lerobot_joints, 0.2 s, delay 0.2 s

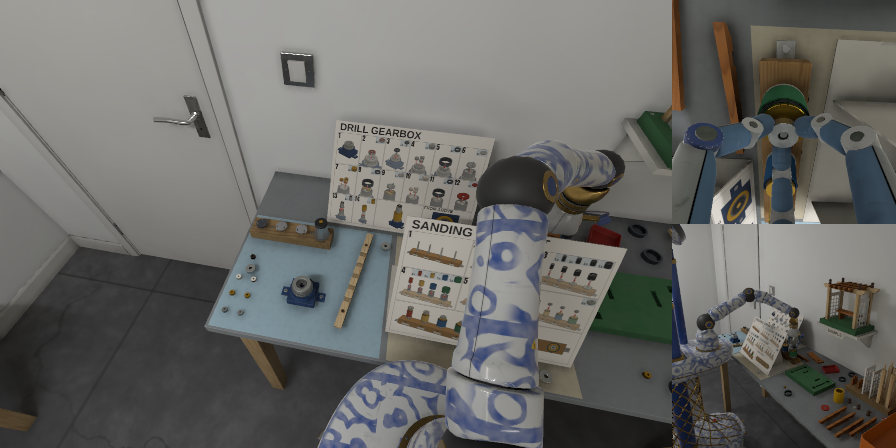R joints -4 61 -52 75 48 67 155, 580 -233 110, 1 0 -100, -89 45 -1, 20, tips 0 -18 146, 14 11 146, -17 7 146. Torso joints 581. Base. Camera 15 166 779, 61 13 -78, 20 -98 0
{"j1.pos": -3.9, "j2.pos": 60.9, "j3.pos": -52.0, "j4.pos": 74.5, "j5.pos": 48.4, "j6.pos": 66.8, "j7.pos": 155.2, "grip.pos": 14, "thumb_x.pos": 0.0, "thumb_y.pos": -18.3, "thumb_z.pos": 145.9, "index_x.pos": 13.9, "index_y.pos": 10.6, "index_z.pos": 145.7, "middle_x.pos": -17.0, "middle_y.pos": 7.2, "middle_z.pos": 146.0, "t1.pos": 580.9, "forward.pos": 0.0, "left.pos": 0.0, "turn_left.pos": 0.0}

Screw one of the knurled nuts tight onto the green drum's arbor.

{"j1.pos": -3.9, "j2.pos": 60.8, "j3.pos": -51.9, "j4.pos": 74.5, "j5.pos": 48.3, "j6.pos": 66.9, "j7.pos": 155.0, "grip.pos": 16, "thumb_x.pos": 0.0, "thumb_y.pos": -19.6, "thumb_z.pos": 146.0, "index_x.pos": 15.7, "index_y.pos": 11.8, "index_z.pos": 145.7, "middle_x.pos": -18.1, "middle_y.pos": 7.5, "middle_z.pos": 146.1, "t1.pos": 581.0, "forward.pos": 0.0, "left.pos": 0.1, "turn_left.pos": 0.0}
